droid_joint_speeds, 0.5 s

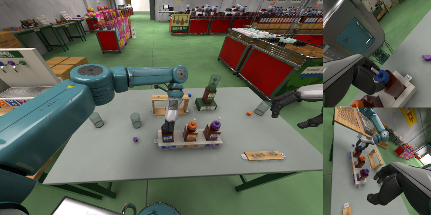R joints 125 79 -99 112 115 -69 -22, 437 -312 1093, 0 0 -100, 57 82 0, 44, tips 14 17 124, 24 76 125, 6 76 126. L joints 98 8 -99 65 127 -99 -118, 444 41 940, -1 -1 -100, 99 10 -1, 18, tips 13 -29 124, 24 -69 126, 5 -57 124. Torso joints 283. Base. Head 12 45. Camera 158 15 1341, 70 15 -70, 21 -98 0

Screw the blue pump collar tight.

[0.00, 0.00, 0.00, 0.00, 0.00, 0.00, 0.00, 0.54, 0.000, 0.000, 0.000, 0.000, 0.000, 0.000, 0.000, 0.000, 0.000, 0.00, -0.02, 0.00, -0.02, -0.02, -0.03, -0.05, 0.85, 0.000, 0.045, 0.015, 0.004, -0.041, 0.013, 0.000, -0.008, 0.004, 0.000, 0.000, 0.000, 0.000, 0.00, 0.00]
